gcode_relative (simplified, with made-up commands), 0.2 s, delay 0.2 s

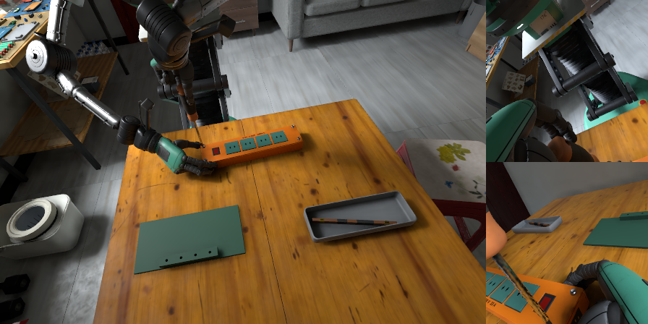R 475 31 705, -24 80 -55, 96 28 -1, 68, tips 15 7 124, 24 91 125, 6 90 125, -10 43 56, -22 42 51. L 453 30 901, -2 -5 -100, 97 23 -3, 24, tips 15 -28 124, 23 -65 125, 6 -67 126, -10 -43 56, -21 -38 54. Base. Camera 969 127 1237, -64 1 -77, 13 99 -10

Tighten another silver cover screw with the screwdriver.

T1 G91 G1 X0.0 Y0.0 Z0.0 A0.0 B0.0 C0.0 S53.7
T2 G91 G1 X-0.8 Y-1.3 Z-0.2 A0.4 B0.0 C23.6 S8.8
